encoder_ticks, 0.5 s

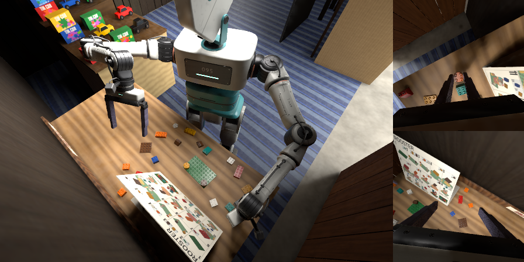R joints 111 55 -82 119 90 -93 62, 468 -220 336, 44 2 -90, 4 -100 0, 128. L joints 78 35 -88 60 84 -80 75, 586 289 43, 0 0 -100, 76 -65 0, 31. Torso joints 384. Base. Camera 749 195 938, -50 -22 -84, -34 94 -4
3313,2677,1110,3406,3067,986,2752,128,2932,2441,1047,2731,3001,1132,2904,31,384,0,0,2048

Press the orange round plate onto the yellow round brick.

3313,2677,1110,3406,3067,986,2752,128,2953,2407,1023,2970,2982,1100,2844,21,384,0,0,2048
